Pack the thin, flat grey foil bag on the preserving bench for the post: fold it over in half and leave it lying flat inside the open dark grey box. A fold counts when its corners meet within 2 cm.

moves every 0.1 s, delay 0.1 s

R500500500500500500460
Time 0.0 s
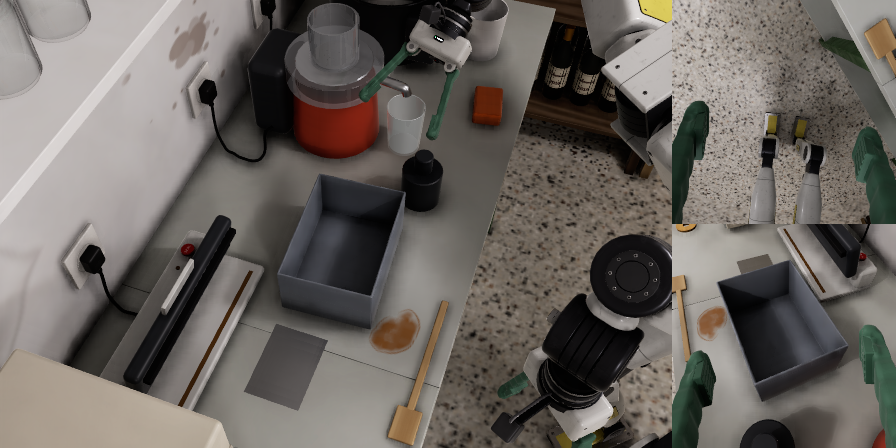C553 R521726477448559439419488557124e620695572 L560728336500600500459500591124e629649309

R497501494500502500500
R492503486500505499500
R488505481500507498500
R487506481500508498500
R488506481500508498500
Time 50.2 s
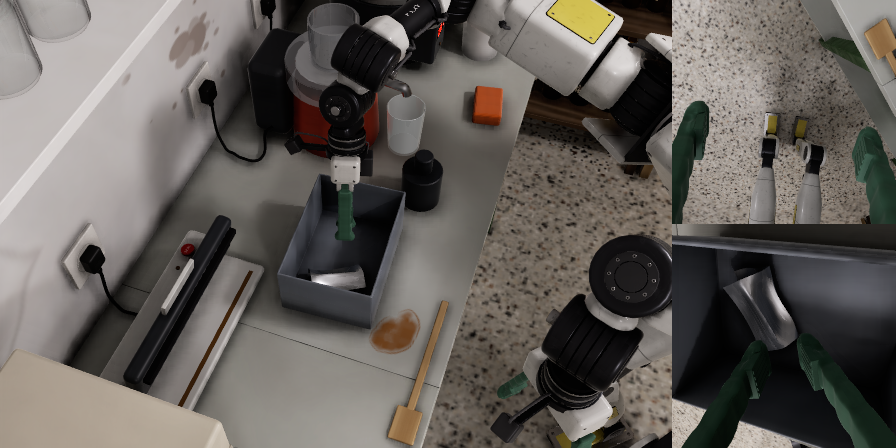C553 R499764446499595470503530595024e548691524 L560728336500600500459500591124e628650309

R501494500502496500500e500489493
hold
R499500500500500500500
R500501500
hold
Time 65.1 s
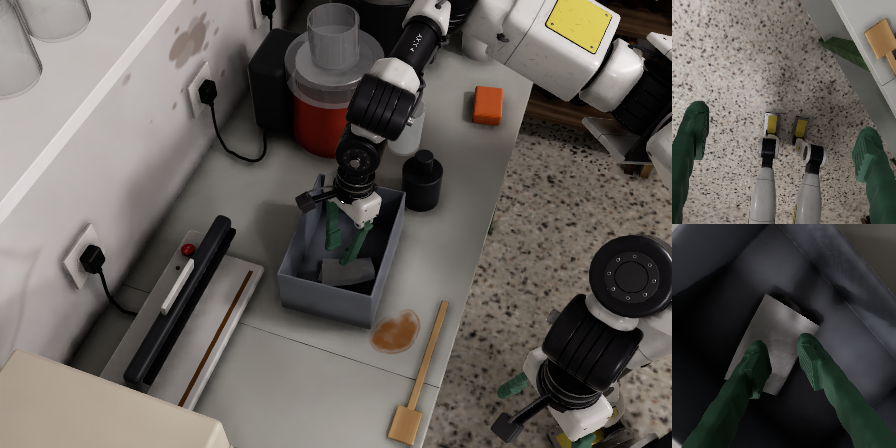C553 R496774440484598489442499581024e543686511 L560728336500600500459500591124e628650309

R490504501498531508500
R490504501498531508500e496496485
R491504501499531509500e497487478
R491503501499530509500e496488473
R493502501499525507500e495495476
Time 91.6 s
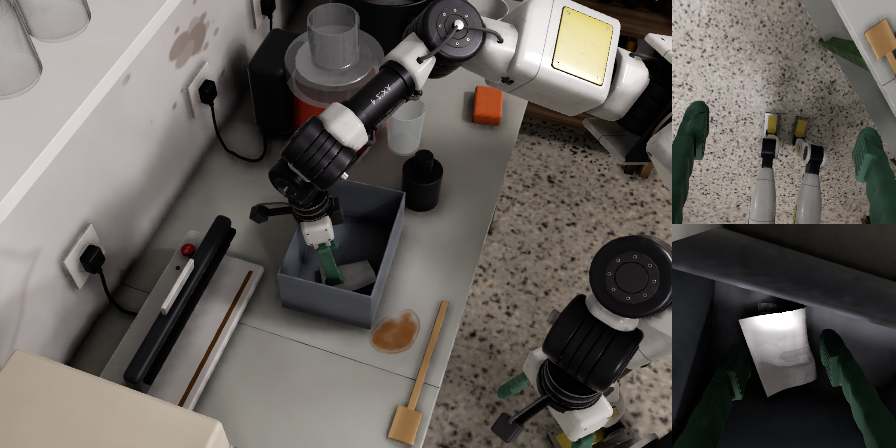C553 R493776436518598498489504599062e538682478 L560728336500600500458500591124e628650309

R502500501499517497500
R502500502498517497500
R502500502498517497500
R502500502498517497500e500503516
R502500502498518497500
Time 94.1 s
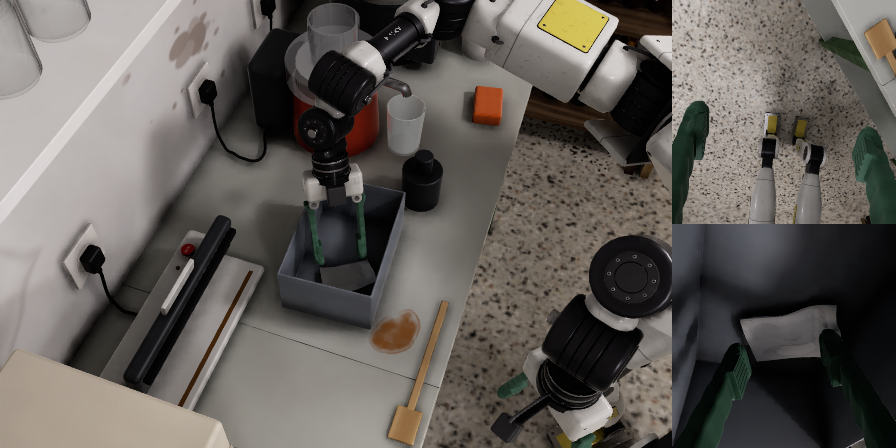C553 R497776440508591460598500518062e544697522 L560728336500600500459500591124e628650309

R501501499504500501488
R503501496508499501500
R504501492512499502500
R504503490515499503500e491479465
R505503490516499503500e493473460
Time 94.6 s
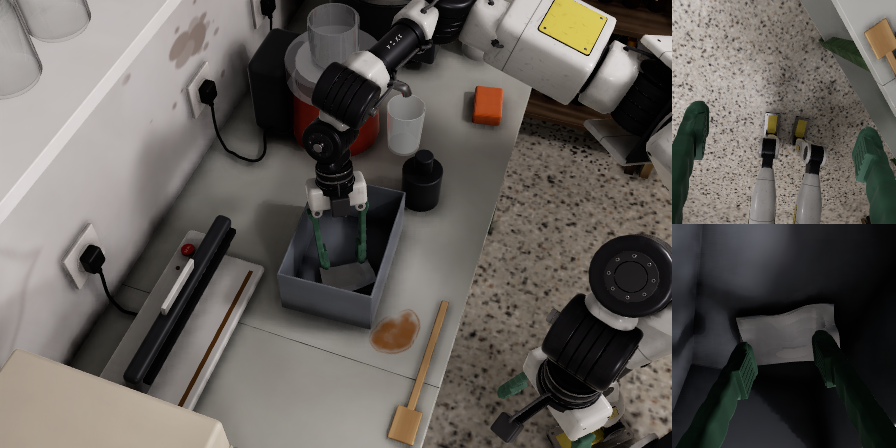C553 R498776438506596473598500519050e542694515 L560728336500600500459500591124e628650309

R505503491516499504500e493479457
R504509492514499503500e494486460
R503515494512500502500e496489465
R501516497508500502500e497496476
R500515498e497504490
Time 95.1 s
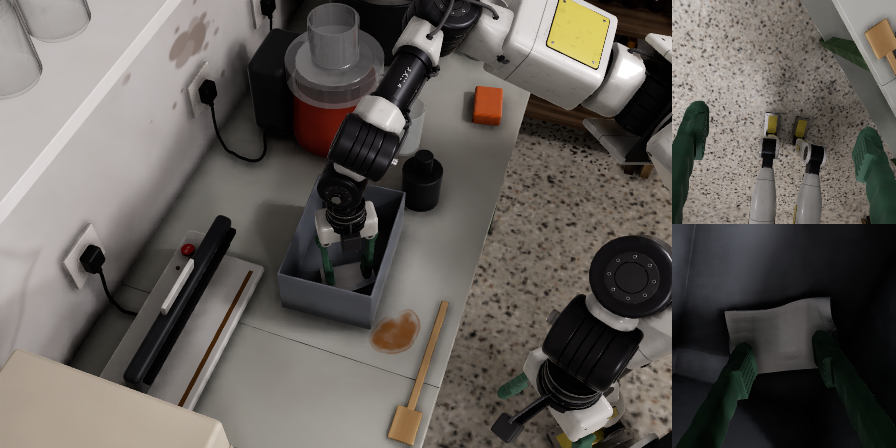C553 R500781433501600499598500520050e539684494 L560728336500600500459500591124e628650309

R501514500501500500500e497507496
R500511500e498505498
R500508500
R500505500
hold
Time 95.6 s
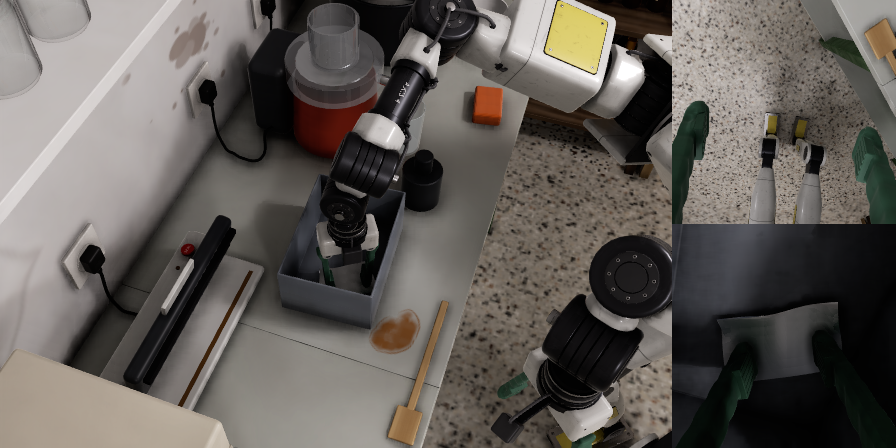C553 R500787433500600500598500520049e537686491 L560728336500600500459500591124e628650309

R500504500
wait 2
R500504501500502500500
R499504502500505500500
R498504503500506500500
R497504503500505500500
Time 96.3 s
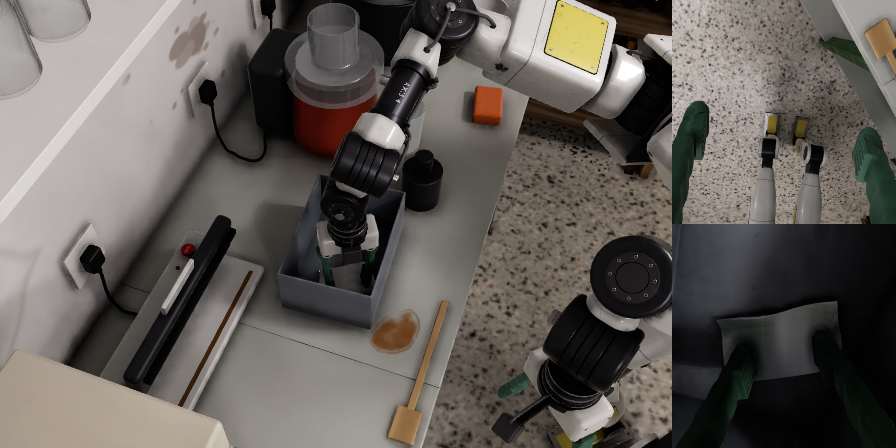C553 R500787433500600500599500517049e537687491 L561728336500600500459500591124e628650309

R497504503500505500500
R498504503500505500500
hold
R499504501500501500500
hold
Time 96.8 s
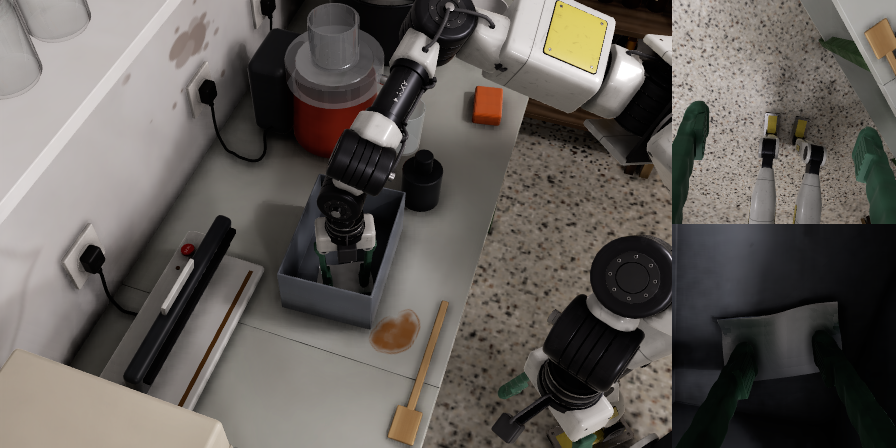C553 R499787434500600500600500509049e537687492 L561728336500600500459500591124e628650309

hold
R500498501
R500491501
R499483500500496500500
R499479499500492500500
R498484499500488500500
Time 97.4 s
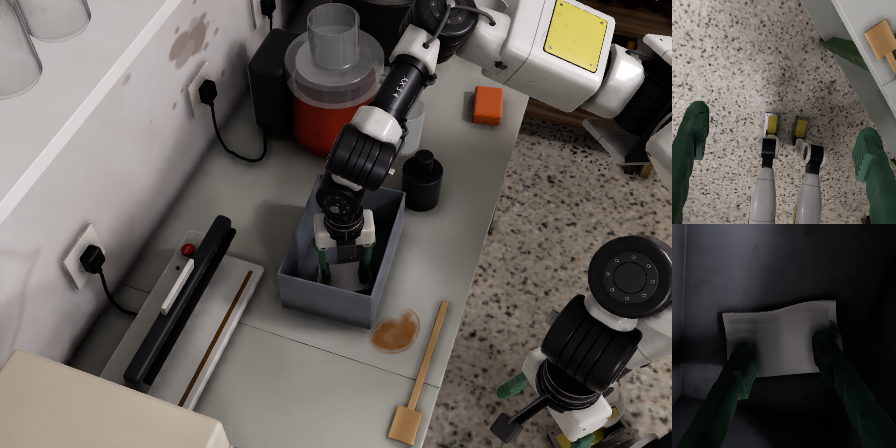C553 R499783434500600500599500511050e538685492 L560728336500600500459500591124e628650309

R497491499500484500500e503490495
R496494499500482500500
R497495499500481500500
R498497500501482500500
R499499500500482500500
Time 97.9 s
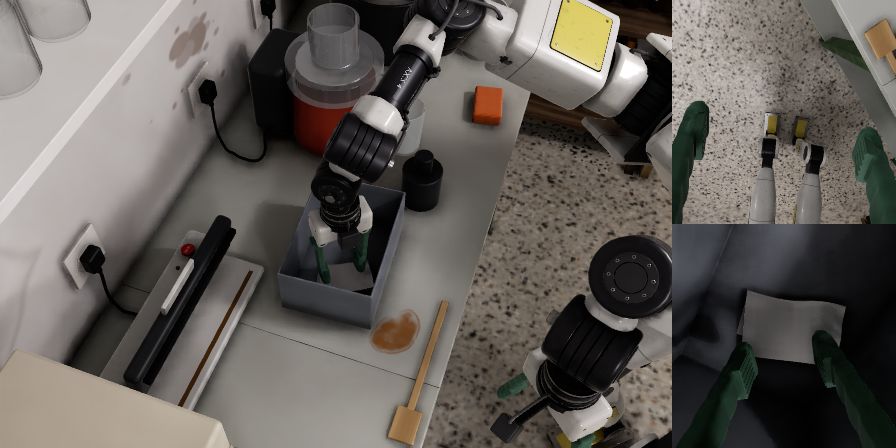C553 R497778434500600500592500540050e539681490 L560728336500600500459500591124e628650309

R499500500500482500500
R499501501500482500500
R499500500500482500500
R499500500500482500500e502494498
R498500500500482500500
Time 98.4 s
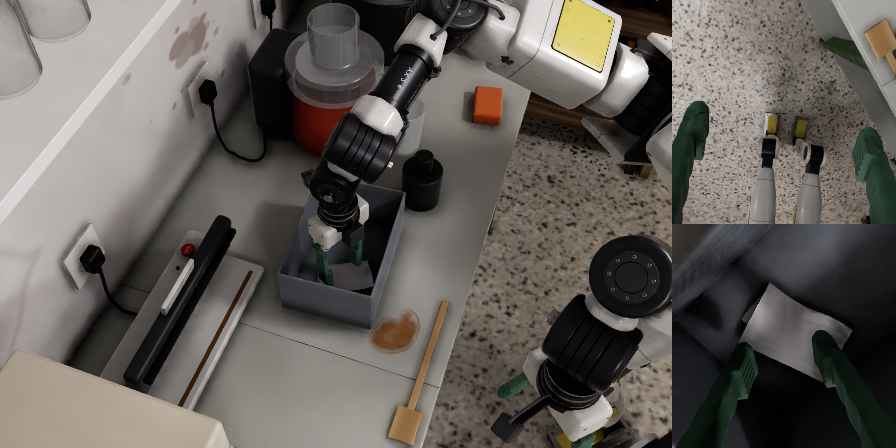C553 R497777434500600500572500569050e540679489 L560728336500600500459500591124e628650309

R498500501500482500500
R499500501500482500500
R499500500500482500500
R499500500500482500500e500501501
R499500500500482500500
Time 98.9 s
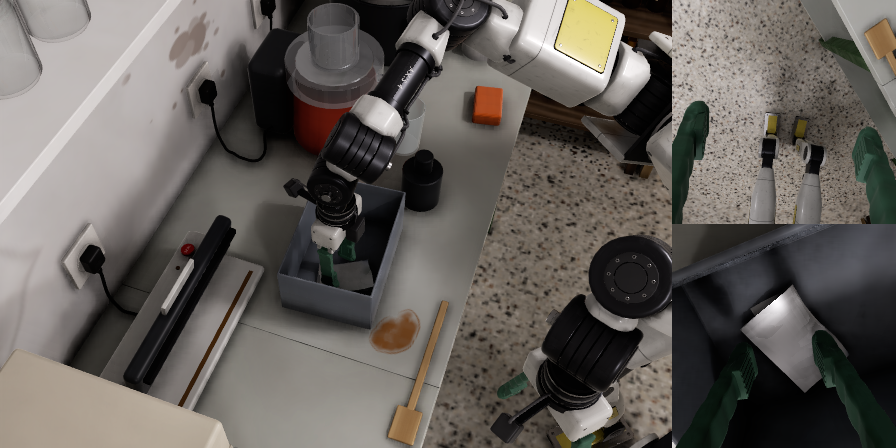C553 R496777434500600500543500590050e540677488 L560728336500600500459500591124e628650309

R499500500500483500500
R498500500500483501500
R498500501500482500500
R499500501500482500500
R499500500500486500500e499503502
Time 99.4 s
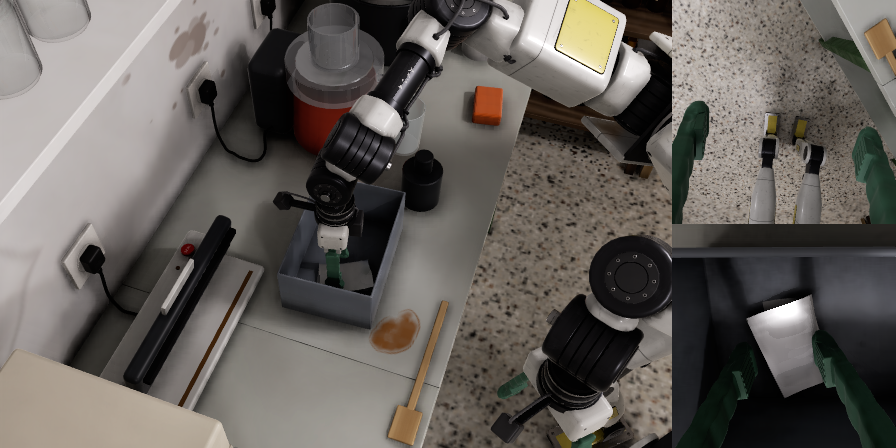C553 R495777434500600500510500600050e541677487 L560728336500600500458500591124e628650309

R499500500500491500500e497508503
R499500500500495500500
R500500500
hold
hold
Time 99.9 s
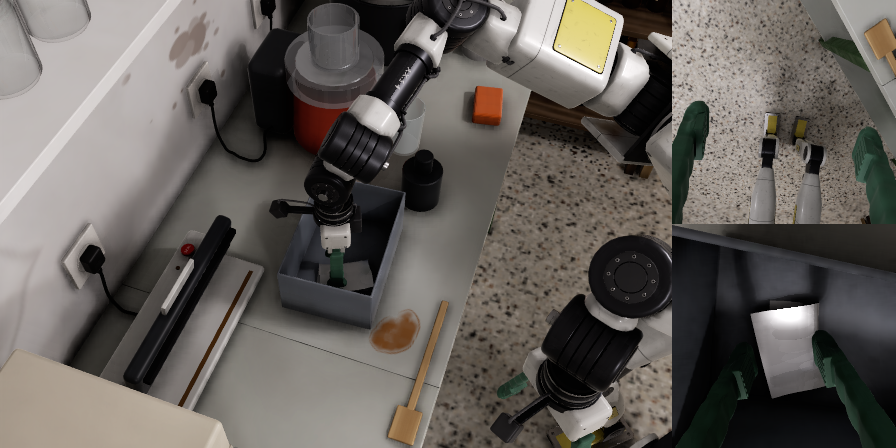C553 R495777434500600500493500600050e540678488 L560728336500600500459500591124e628650309

R496503500500500500495
R492506500
R489509500501499500500
R487512499
R490514499501499500500
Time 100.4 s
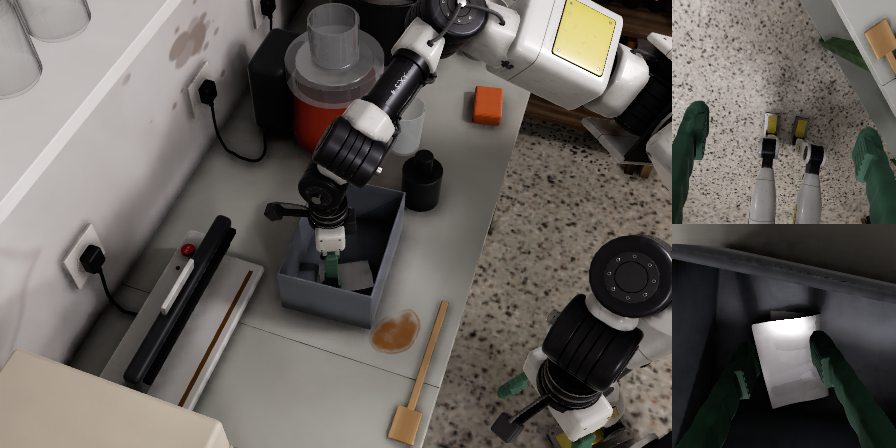C553 R492779434500600501493499600045e539680485 L560728336500600500458500591124e628650309

R496515500
R499514501
R500510501
R500508500
R500506500
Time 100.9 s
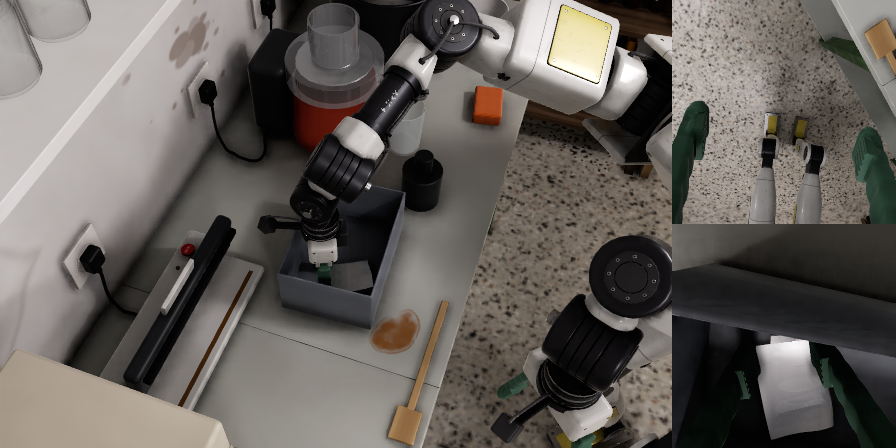C553 R489787434500600502492498600045e537684483 L560728336500600500459500591124e628650309

hold
hold
hold
R500505500
hold
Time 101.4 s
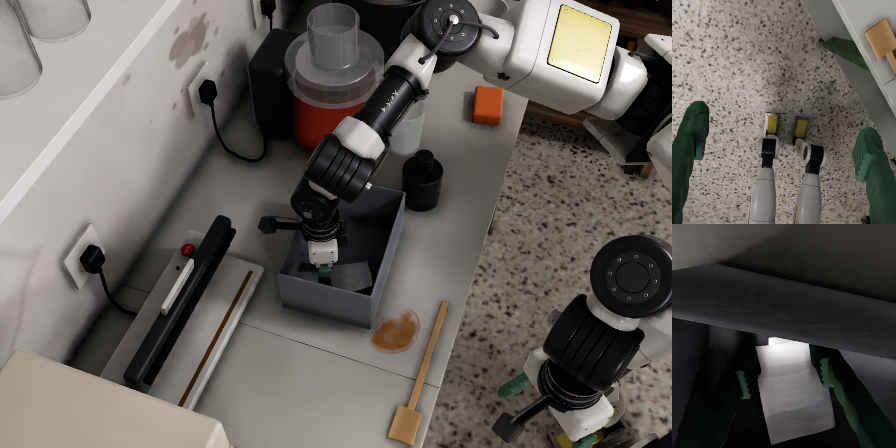C553 R489787434500600501492499600044e537685483 L561728336500600500459500591124e628650309

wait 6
R500506501
hold
hold
hold
hold
hold
R500506501501500500490
hold
R500507501
hold
R500506501
hold
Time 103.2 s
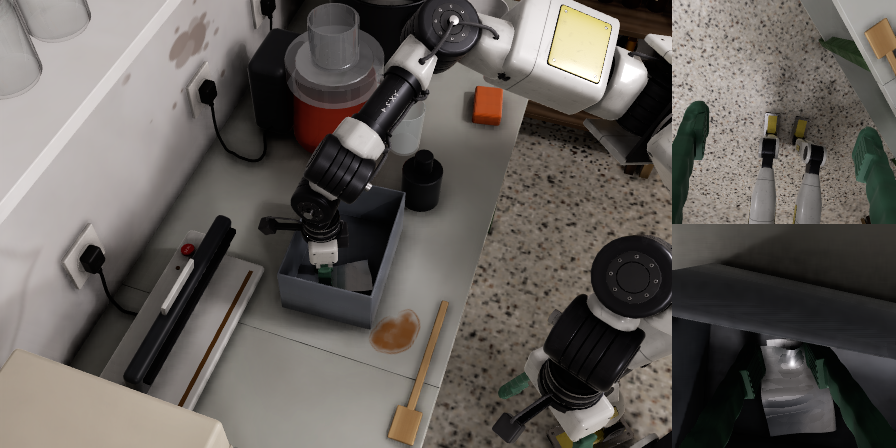C553 R489787434500600501492499600035e537685483 L561728336500600500459500591124e628650309

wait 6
R500506502501500500494
hold
R500507501501500500494
hold
R500506501501500500497
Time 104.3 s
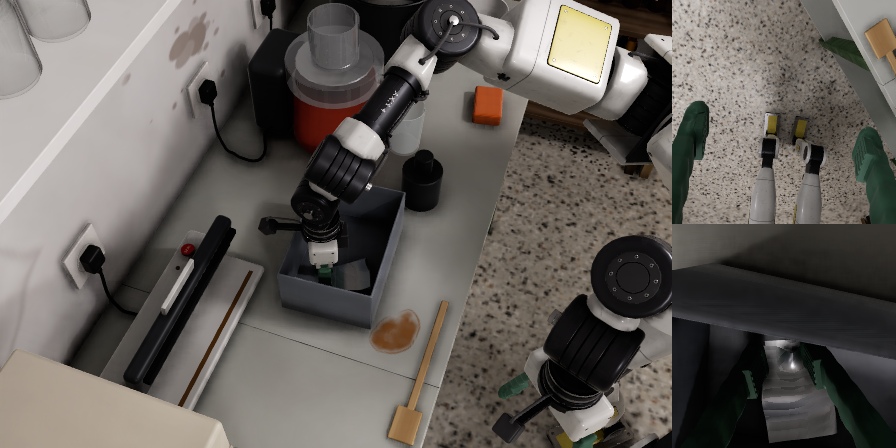C553 R489787434500600501492499600029e537685483 L561728336500600500459500591124e628650309

hold
hold
R500506502501500500496
hold
hold
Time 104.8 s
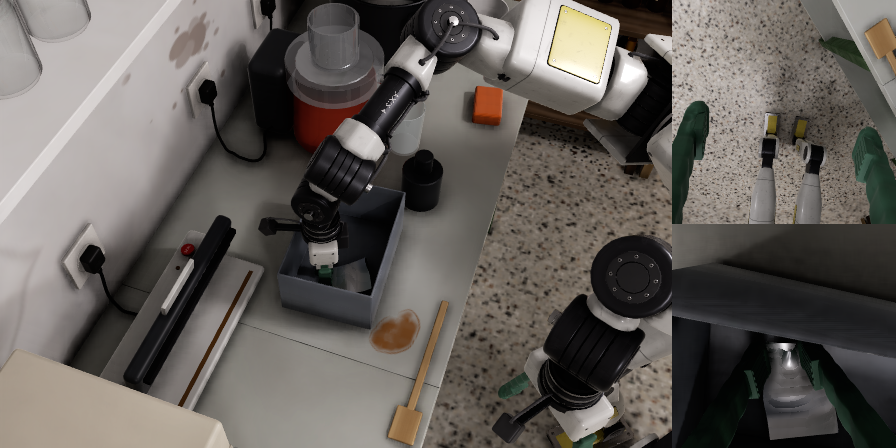C553 R489787434500600501492499600025e537685483 L561728336500600500459500591124e628650309

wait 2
R499500501500500500500
R500498502
R500492501
R500486500
R501489499501500500503
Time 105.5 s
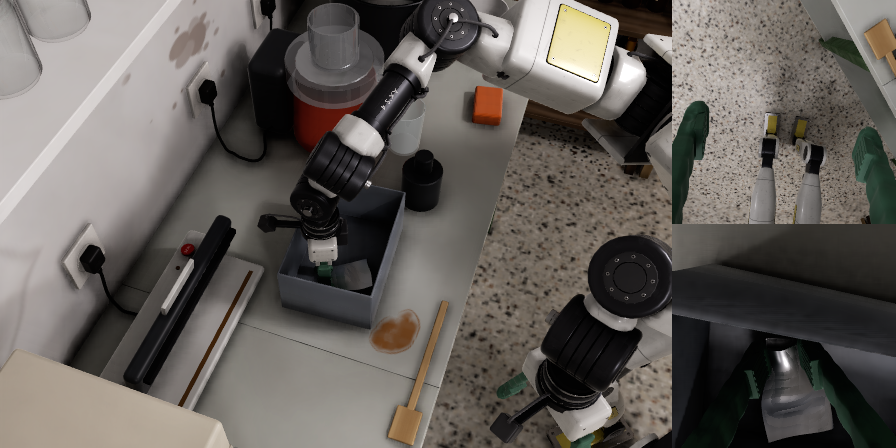C553 R489785434500600501492499600025e537684484 L560728336500600500459500591124e628650309

hold
hold
hold
hold
hold
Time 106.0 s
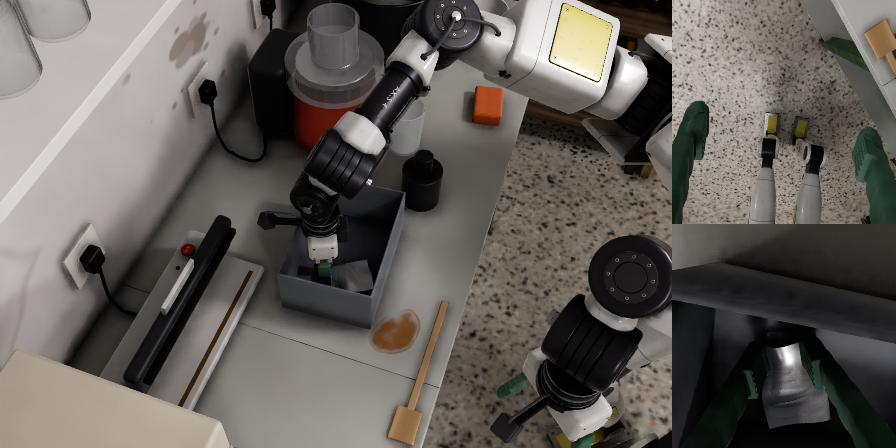C553 R489783434500600502492498600028e538683483 L560728336500600500459500591124e628650309

hold
R506492501499501500528
R512484501
R513485501499501500500
R511491500
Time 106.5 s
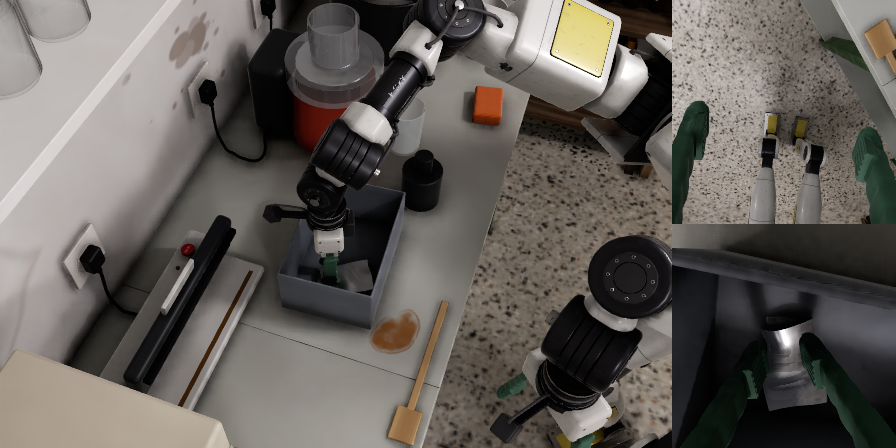C553 R493779434500600501493499600032e539680486 L560728336500600500459500591124e628650309

R506496500
hold
hold
hold
hold
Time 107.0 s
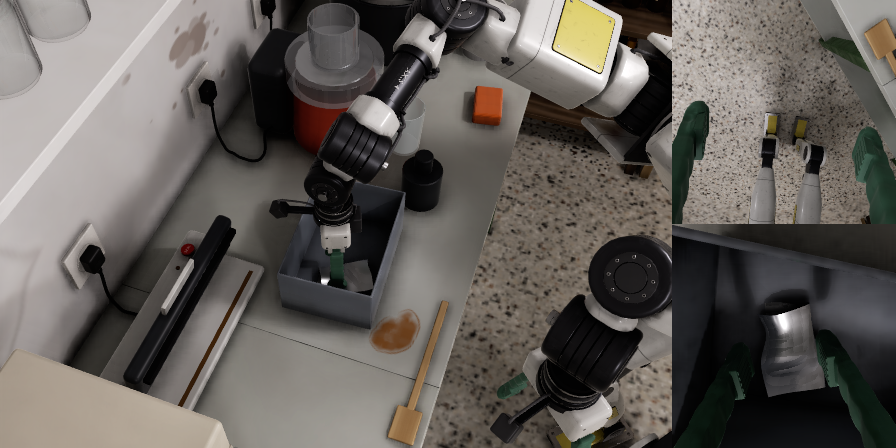C553 R495777435500600500494500600056e540679488 L560728336500600500459500591124e628650309

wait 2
R500500500500497500504
R501500500500492500500
R502499500501487499500
R502499500502484498500
R501499500502483499500
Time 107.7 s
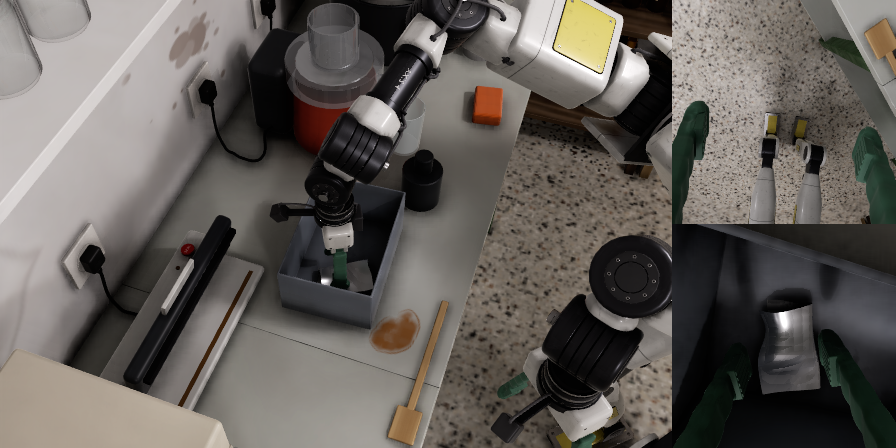C553 R495777435501600501482499598060e540678487 L560728336500600500458500591124e628650309

R501499501501482499500
R502499501501482499500e503492494
R502499501501483499500
R502499500501483499500
R502499500501482498500e500500496
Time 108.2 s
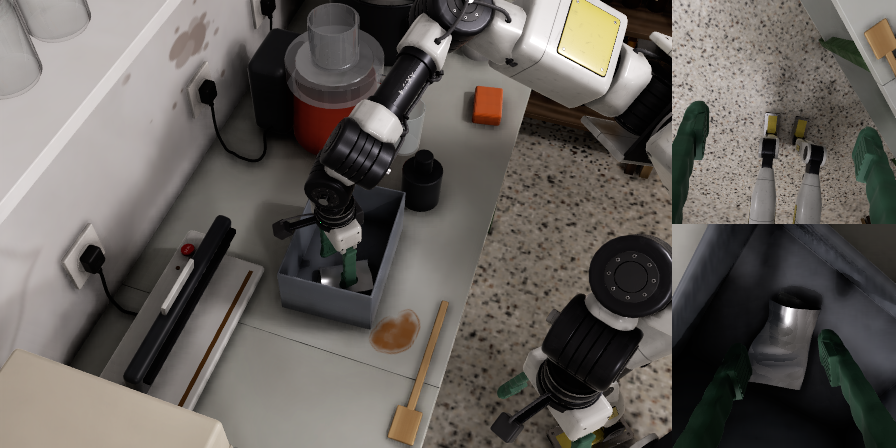C553 R496777435502600504450497587060e541675484 L560728336500600500459500591124e628650309

R502499501502482498500e498504496
R502500501502483499500
R502500500501483499500
R502499500501482499500
R502499501502482499500
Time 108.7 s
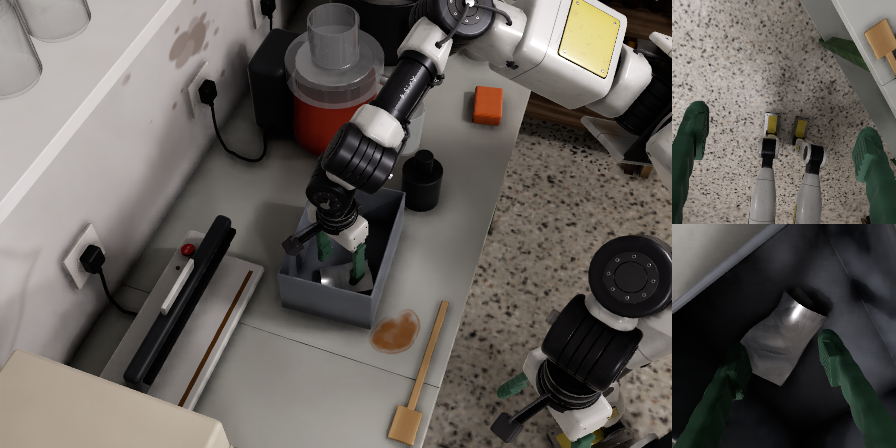C553 R497776435503600508424497565060e541675482 L560728336500600500459500591124e628650309

R502499501502483498500
R501499501501483498500
R501499501501483499500
R502500500501482499500e499502499
R502500500501482499500 L500500500
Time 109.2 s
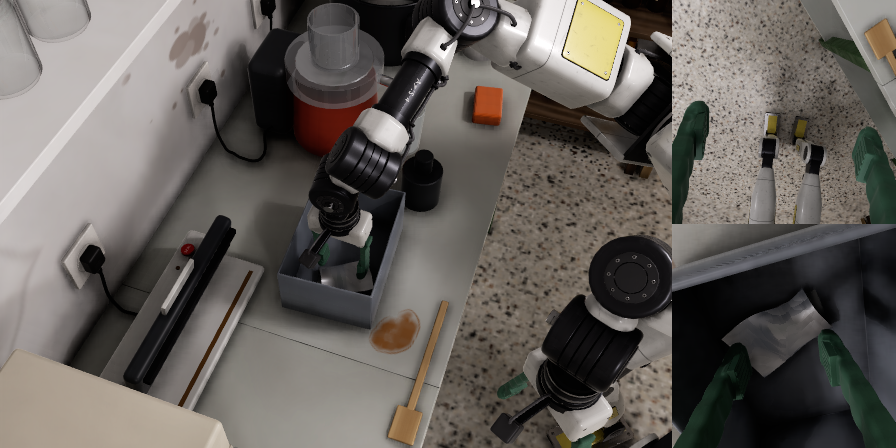C553 R498776436502599511406498535060e542673479 L560728336500600500459500591124e628650309

R502500501501483499500
R501499501502483499500
R501499501502486499500
R501499500501491499500
R501500500500495499500
